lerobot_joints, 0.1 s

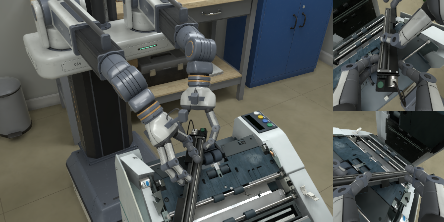R joints -1 89 165 23 -50 41, 788 -90 130, 63 31 -72, 59 -79 18, 73, tips 0 -46 145, 12 44 146, -12 44 146. L joints -12 91 139 14 -60 52, 709 -19 119, 45 -31 -84, -69 -71 -11, 38, tips 0 27 145, 12 -27 146, -12 -28 146. Torso joints 641. Camera 1257 -417 695, -71 40 -58, 49 87 -1
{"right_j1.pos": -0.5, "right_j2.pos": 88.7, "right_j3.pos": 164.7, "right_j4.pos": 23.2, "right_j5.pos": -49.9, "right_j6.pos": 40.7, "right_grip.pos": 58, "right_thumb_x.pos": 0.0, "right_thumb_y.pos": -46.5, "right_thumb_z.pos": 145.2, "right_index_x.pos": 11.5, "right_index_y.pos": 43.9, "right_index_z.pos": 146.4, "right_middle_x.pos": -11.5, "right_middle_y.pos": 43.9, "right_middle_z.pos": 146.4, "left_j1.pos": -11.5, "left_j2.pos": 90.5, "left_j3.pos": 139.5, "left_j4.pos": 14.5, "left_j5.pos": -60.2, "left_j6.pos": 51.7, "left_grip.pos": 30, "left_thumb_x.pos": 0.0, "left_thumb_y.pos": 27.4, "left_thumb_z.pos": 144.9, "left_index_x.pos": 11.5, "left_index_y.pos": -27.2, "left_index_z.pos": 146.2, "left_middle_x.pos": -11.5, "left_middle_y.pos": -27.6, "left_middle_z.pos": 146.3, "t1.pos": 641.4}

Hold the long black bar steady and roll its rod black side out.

{"right_j1.pos": -0.4, "right_j2.pos": 88.7, "right_j3.pos": 158.5, "right_j4.pos": 22.2, "right_j5.pos": -50.2, "right_j6.pos": 42.1, "right_grip.pos": 59, "right_thumb_x.pos": 0.0, "right_thumb_y.pos": -46.4, "right_thumb_z.pos": 145.2, "right_index_x.pos": 11.5, "right_index_y.pos": 44.3, "right_index_z.pos": 146.4, "right_middle_x.pos": -11.5, "right_middle_y.pos": 44.3, "right_middle_z.pos": 146.4, "left_j1.pos": -11.4, "left_j2.pos": 90.6, "left_j3.pos": 139.5, "left_j4.pos": 13.9, "left_j5.pos": -60.2, "left_j6.pos": 50.7, "left_grip.pos": 18, "left_thumb_x.pos": 0.0, "left_thumb_y.pos": -0.5, "left_thumb_z.pos": 133.4, "left_index_x.pos": 11.5, "left_index_y.pos": -5.9, "left_index_z.pos": 139.4, "left_middle_x.pos": -11.5, "left_middle_y.pos": -5.3, "left_middle_z.pos": 139.3, "t1.pos": 641.4}
